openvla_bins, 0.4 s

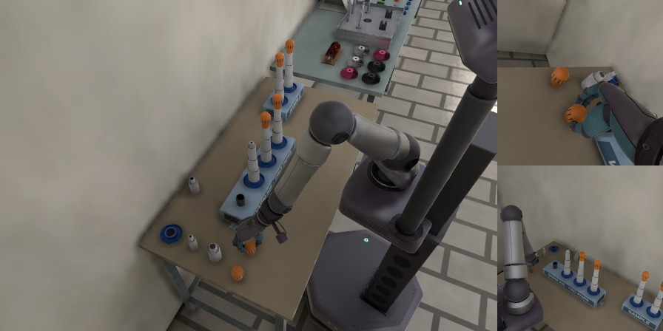R 4 276 1194, 6 64 77, -97 22 -11, 30, tips 15 23 124, 24 68 125, 6 68 125, -10 41 64, -22 39 58. Base. Camera 1884, -6 -64 -77

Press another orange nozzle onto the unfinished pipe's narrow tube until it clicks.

127 118 117 128 128 128 38 129 133 125 127 123 126 128 125 127 128 128 127 129 129 126 128 128 128
